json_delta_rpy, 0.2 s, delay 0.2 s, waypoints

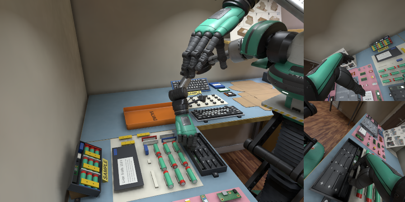R 418 -179 24, -5 -4 -100, 25 97 -5, 19, tips 15 24 124, 15 71 125, 6 45 65, -10 42 58, -22 41 52. L 519 -9 408, 0 0 -100, -100 0 0, 96, tips 15 12 123, 21 -106 124, 4 -106 125, -13 -107 122, -28 -104 102. Base. Camera 833 347 531, -39 -82 -41, -90 44 -3

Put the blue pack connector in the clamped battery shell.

{"right": {"position": {"x": -0.1, "y": 0.0, "z": 30.5}, "rotation": {"roll": 0.1, "pitch": -0.2, "yaw": 0.1}, "grip": 0.21, "thumb": {"thumb_x": 0.0, "thumb_y": -2.0, "thumb_z": 0.0}, "index": {"index_x": 0.0, "index_y": 0.2, "index_z": 0.0}, "middle": {"middle_x": 0.0, "middle_y": -1.2, "middle_z": 8.1}, "ring": {"ring_x": 0.0, "ring_y": -1.1, "ring_z": 5.7}, "little": {"little_x": 0.0, "little_y": -0.5, "little_z": 2.5}}, "left": {"position": {"x": 0.7, "y": -0.1, "z": 0.8}, "rotation": {"roll": 0.0, "pitch": 0.0, "yaw": 0.1}}}
